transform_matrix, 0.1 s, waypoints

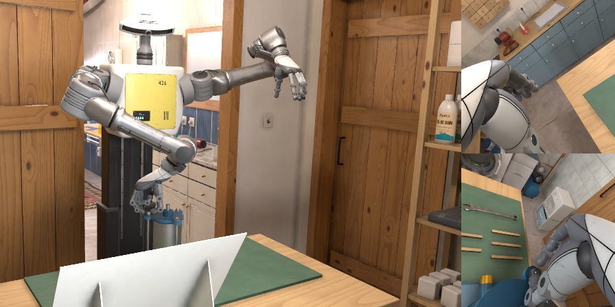R 525 -194 185, 0 1 -100, -52 -86 -1, 5, tips 17 36 122, 18 68 124, 7 47 78, -11 44 70. L 521 340 553, 0 0 -100, -100 0 0, 104, tips 9 10 133, 25 -112 135, 7 -113 135, -11 -113 131. Base. Camera 1878 -829 626, -81 56 -16, 56 83 4
right matrix: 0.856 -0.518 -0.004 0.525 -0.518 -0.855 0.015 -0.194 -0.011 -0.011 -1.000 0.185; gripper: 0.005; thumb: 0.017 0.036 0.122; index: 0.018 0.068 0.124; middle: 0.007 0.047 0.078; ring: -0.011 0.044 0.070
left matrix: 0.000 -1.000 -0.003 0.521 -1.000 0.000 0.001 0.340 -0.001 0.003 -1.000 0.553; gripper: 0.104; thumb: 0.009 0.010 0.133; index: 0.025 -0.112 0.135; middle: 0.007 -0.113 0.135; ring: -0.011 -0.113 0.131
base: 0.000 0.000 0.000

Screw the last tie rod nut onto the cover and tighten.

right matrix: 0.991 0.132 -0.003 0.525 0.132 -0.991 0.000 -0.193 -0.003 -0.001 -1.000 0.184; gripper: 0.008; thumb: 0.017 0.034 0.123; middle: 0.007 0.047 0.080; ring: -0.011 0.044 0.071
left matrix: 0.000 -1.000 -0.001 0.521 -1.000 0.000 0.001 0.340 -0.001 0.001 -1.000 0.553
base: 0.000 0.000 0.001
